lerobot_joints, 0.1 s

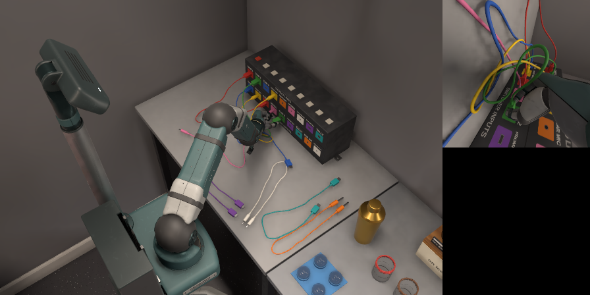R joints -33 60 93 -38 -70, 673 364 52, 85 -13 -52, 15 99 1, 7, tips 15 31 124, 15 61 125, 7 45 63. Torso joints 697. Base. Camera -115 -640 1497, 29 55 -78, 84 -54 -6
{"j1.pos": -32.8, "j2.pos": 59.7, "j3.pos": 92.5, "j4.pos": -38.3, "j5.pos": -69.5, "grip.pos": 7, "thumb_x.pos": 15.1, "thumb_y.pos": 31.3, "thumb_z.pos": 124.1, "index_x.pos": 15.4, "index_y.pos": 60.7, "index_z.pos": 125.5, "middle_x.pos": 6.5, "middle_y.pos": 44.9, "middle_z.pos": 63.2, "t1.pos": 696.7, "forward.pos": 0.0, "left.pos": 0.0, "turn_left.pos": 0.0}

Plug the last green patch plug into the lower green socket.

{"j1.pos": -32.6, "j2.pos": 60.3, "j3.pos": 91.5, "j4.pos": -38.2, "j5.pos": -69.7, "grip.pos": 0, "thumb_x.pos": 16.4, "thumb_y.pos": 47.8, "thumb_z.pos": 119.1, "index_x.pos": 18.3, "index_y.pos": 43.7, "index_z.pos": 119.5, "middle_x.pos": 6.5, "middle_y.pos": 45.0, "middle_z.pos": 63.1, "t1.pos": 696.7, "forward.pos": 0.0, "left.pos": 0.0, "turn_left.pos": 0.0}
